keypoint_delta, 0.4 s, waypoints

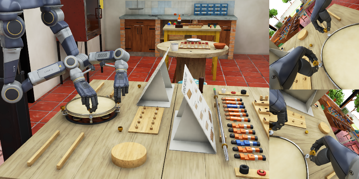R -218 561 1330, 0 100 0, 70 0 -72, 15, tips 15 32 124, 24 62 126, 6 62 125, -10 42 56, -22 42 51. L -91 563 1457, -1 100 0, 2 0 100, 15, tips 14 -32 124, 24 -63 125, 6 -61 125, -10 -43 56, -22 -42 51. Base. Camera 654, 0 33 94, 100 1 0

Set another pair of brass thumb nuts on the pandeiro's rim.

R498503502509499490488499511t501510497i499493498m501496499r500501500l500500500 L498502497502499485503499514t501491497i499505499m500504499r500500500l500500500 B500500500
